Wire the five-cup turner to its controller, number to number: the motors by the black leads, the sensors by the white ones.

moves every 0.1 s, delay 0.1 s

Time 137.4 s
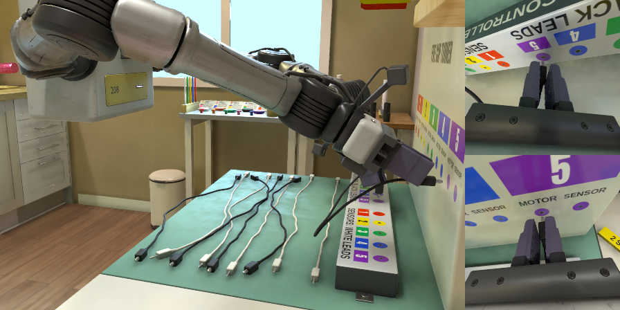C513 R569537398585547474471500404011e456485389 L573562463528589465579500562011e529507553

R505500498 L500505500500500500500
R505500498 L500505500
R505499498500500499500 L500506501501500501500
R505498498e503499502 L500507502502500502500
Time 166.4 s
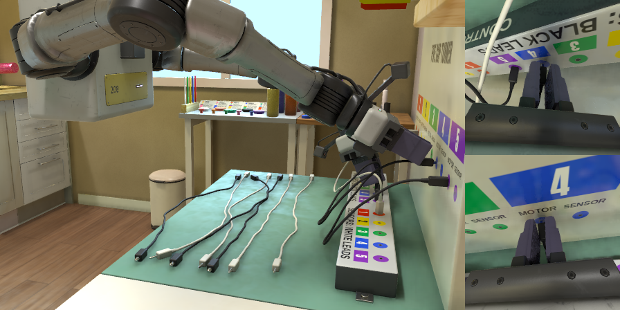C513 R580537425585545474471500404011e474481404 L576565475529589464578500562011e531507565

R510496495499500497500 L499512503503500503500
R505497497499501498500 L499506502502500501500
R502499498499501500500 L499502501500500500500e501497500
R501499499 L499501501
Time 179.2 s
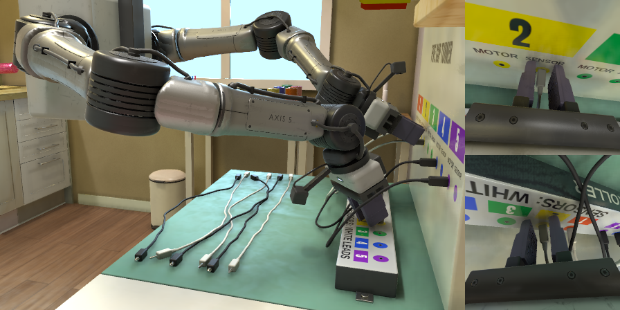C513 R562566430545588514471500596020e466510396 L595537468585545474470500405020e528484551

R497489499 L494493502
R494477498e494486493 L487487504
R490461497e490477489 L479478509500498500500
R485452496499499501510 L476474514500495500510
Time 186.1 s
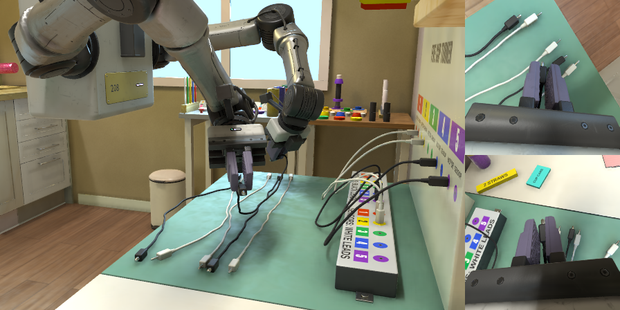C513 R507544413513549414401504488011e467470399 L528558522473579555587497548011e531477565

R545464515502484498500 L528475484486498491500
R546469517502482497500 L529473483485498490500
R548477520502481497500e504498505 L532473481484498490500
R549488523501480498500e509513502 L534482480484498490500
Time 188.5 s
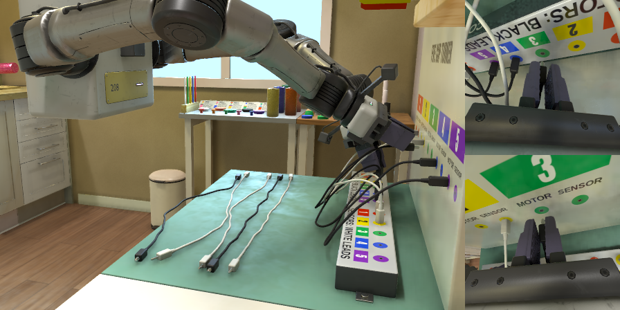C513 R584537454587547483471520406011e485481417 L580559486526591467579500562011e533488569

R509500497501500501500 L499508500497499498500
R509500498 L499510501
R507500498 L500508501499500499500
R506500498 L500506500
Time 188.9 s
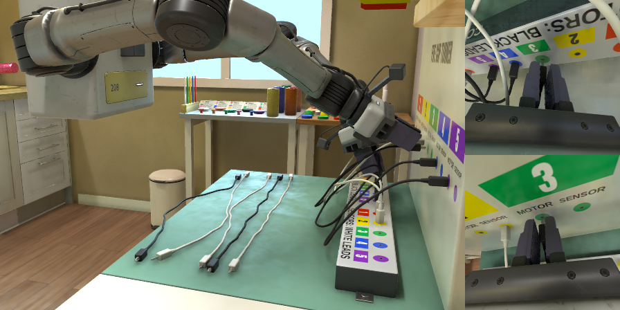C513 R587537453586548483471520407011e486481418 L580563486528589465578500562011e533489570

R506500498 L500506500500500500500
R507499497499500499500 L499508501501500501500
R509498495499501498500 L499511502502500502500
R510497494499501497500 L499514503503500502500
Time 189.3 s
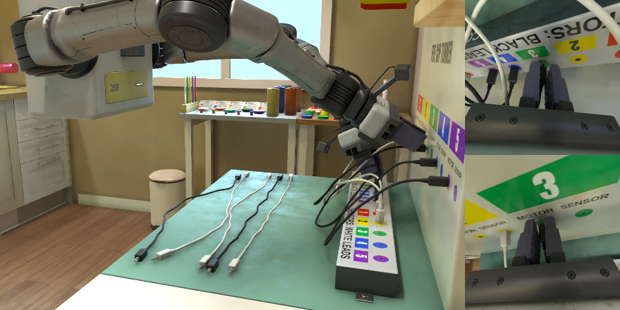C513 R590537453586548484471520406011e487482419 L580564486528589464578501562011e533491570

R509496494499501497500 L499514504503500502500
R504497496499501498500e501499502 L499507502502500501500
R501499498500501500500e501497502 L499502501500500501500
L500501501500500500500
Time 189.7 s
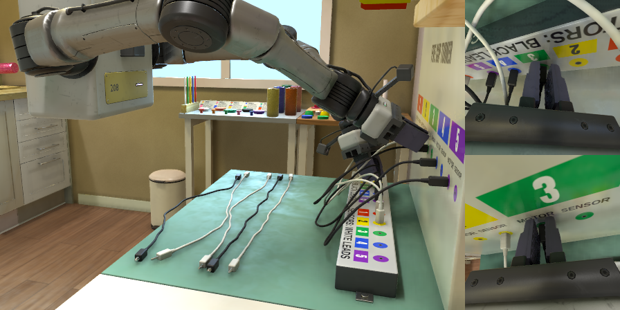C513 R590537452586548484471520406011e487481420 L580565486528589464578501562011e533492570

R500499499
hold
L500501501
R500499499499500500510 L500501501501500501510
R500499499499500500509 L500501501501500501509
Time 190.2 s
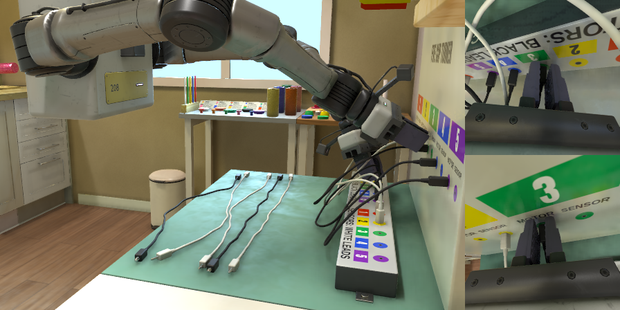C513 R590537452586548483471520407011e488481420 L580565486528589464578500562011e533492570

hold
hold
hold
R500501500
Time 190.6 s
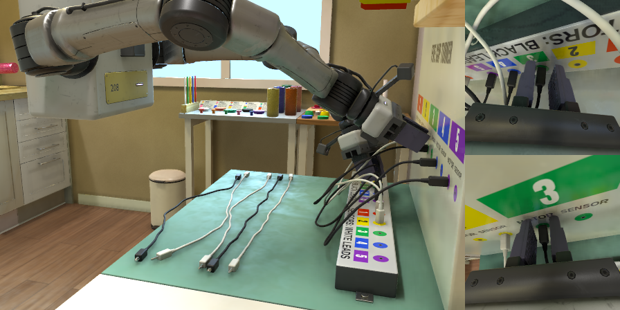C513 R590537452586548483471519406020e487481420 L580566486527589465578501562020e533492570

R499500500 L499499500
R495495501 L499491502
R490489502 L497481504
R481480503500501500500 L495466507e500474512
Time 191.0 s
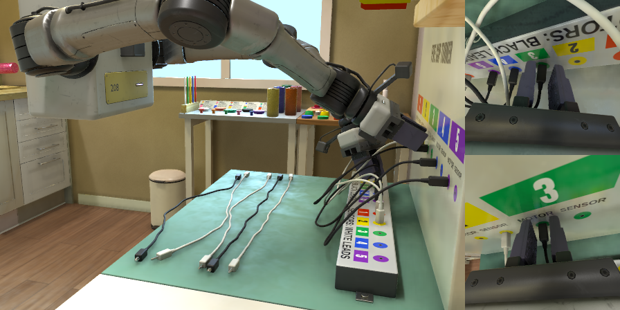C513 R588535452586548483471519406020e487480419 L579563487527589465578501562020e533491570

R474474502500502500510 L492456510500500500510e498464516
R468476492500508501500 L488453514503501500500
R466483482499514502500 L483459517507503502500
R467492474498518502500 L478474520512505504500
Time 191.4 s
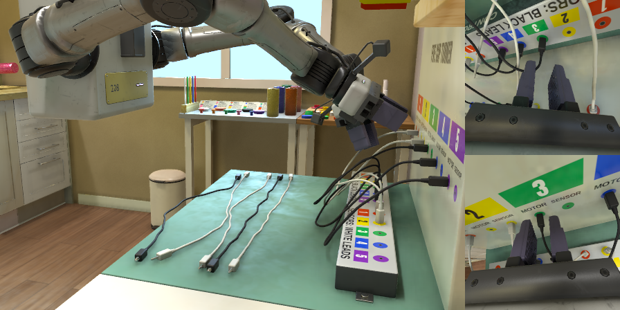C513 R575525450583548474461519410025e480471413 L574544493526591468579498561030e532475578

R469498470498519502500 L474490521516506505500
R469502469498519502500e490494491 L472501521517507505500
R467502469499520502500e491493493 L472504521517508505500
R466502471499520502500 L473505521518507505500
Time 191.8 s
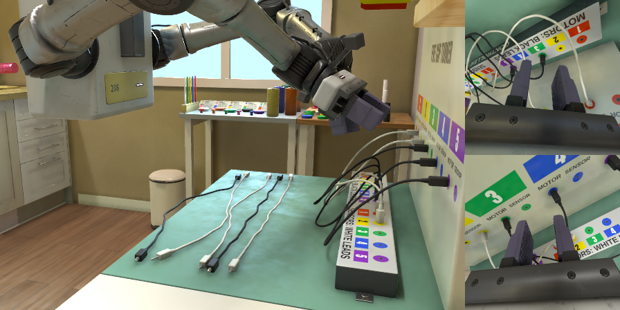C513 R562525437572550451438515423030e475468409 L563542502518598487585491552030e530468580

R465501472498520503500 L473503521518507505500e496487493
R463501474498520503500 L473502521518507505500e496488492
R462501475498520502500 L475500522518508505500e496489493
R460502477498520502500 L476498522518508505500e496490493
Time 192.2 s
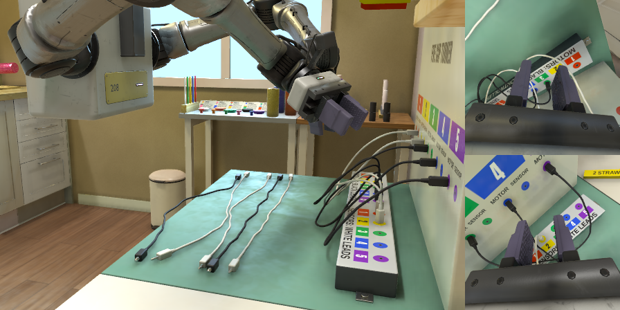C513 R547525426554550433419511443030e471466405 L552542511511599511591485539030e529463578

R460505478498520503500 L476496522518507505500e496490492
R462514479498520503500 L477498522518507505500e496491491
R465523479498520502500 L479501521518507505500
R467530480498520502500 L483509519518507505500
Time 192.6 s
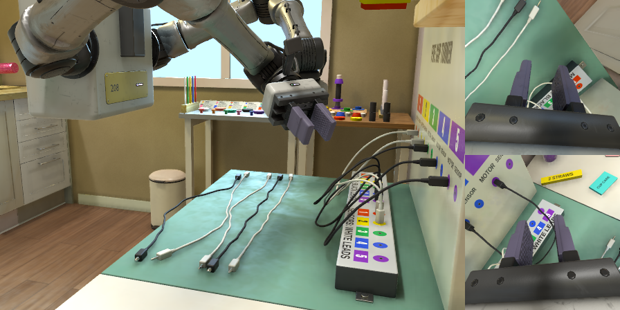C513 R531530418532550419406507468030e469469401 L543541520507594535595483525030e527460575

R469532482499520503500 L488516517518507505500e503513486
R469533484499520503500 L492520515518507505500e507524488
R469532486498519502500 L496520514517507505500e506524485
R469532488498519502500 L498519513517507505500e502517480
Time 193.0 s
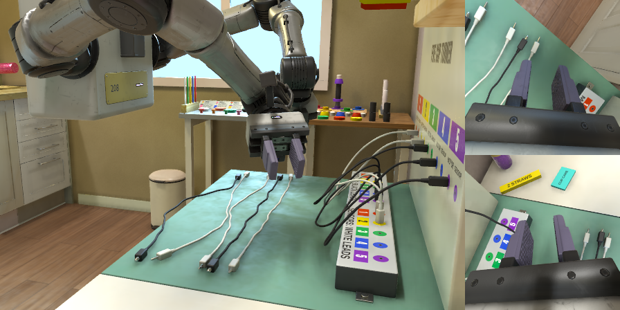C513 R518544411506548413400504495030e469478399 L539549526505582557598486511030e529467569

R469532490498519502500 L498518511517508504500e500515477
R469532492498519502500 L499517510517508504500
R470532495499518502500 L500516509517507504500
R477529498499514502500 L501514508518507504500
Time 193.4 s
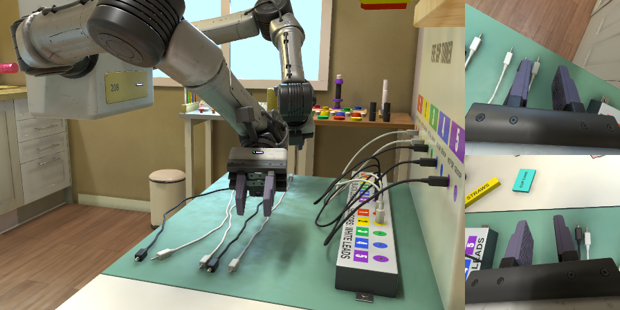C513 R507556407484546413402501519030e469486398 L539555530507569572600490499030e529472562

R486525500500509501500 L502513506517507504500
R494516500500505501500 L503514506516506504500
R499508500 L503515505513505504500
R501502500500500500500 L502514503508504502500
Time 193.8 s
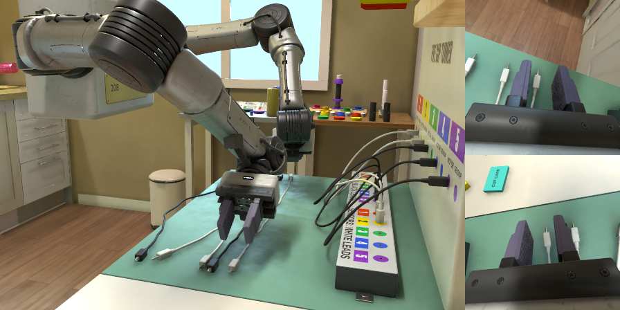C513 R501565407472545415405500531030e470495398 L540562533511548587599499488030e528482551

L501512501503502501500
L500507500
R500500500 L500503500500500500500
hold
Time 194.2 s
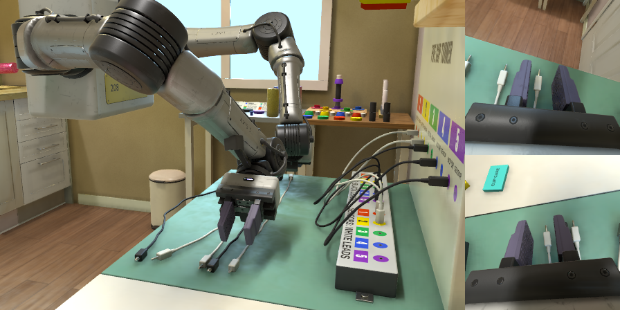C513 R502565407473545415405500531030e470495398 L540565534512546588599500486030e528486550

hold
R500504500500499500488 L500504501500501500488
R500510499 L500509502e499504496
R499517499 L499517502500501500500
R499522500e506512506 L499521500
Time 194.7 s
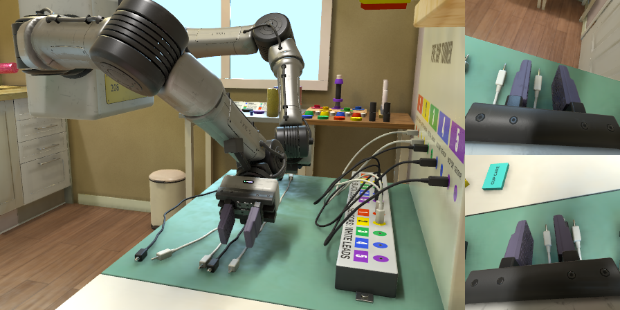C513 R502567407473545415405500530030e470496398 L540567534513546588599500485030e528487549

R500519500e506510506 L500519500
R500513500 L501513500
R500506500 L500507500
R500502500
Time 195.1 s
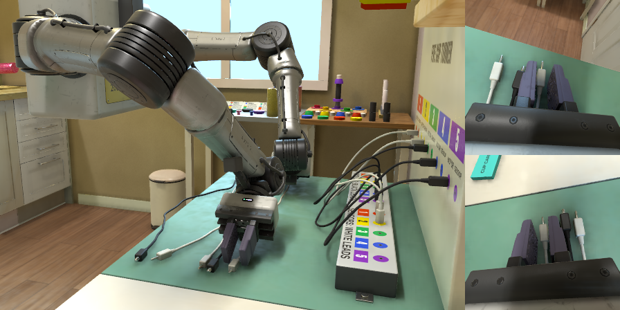C513 R501574407473545415405500530018e472500400 L540574534514545588599500485018e527493548

L500501500500500500500
R500501500500500500482 L500501500500500500482
hold
hold
hold
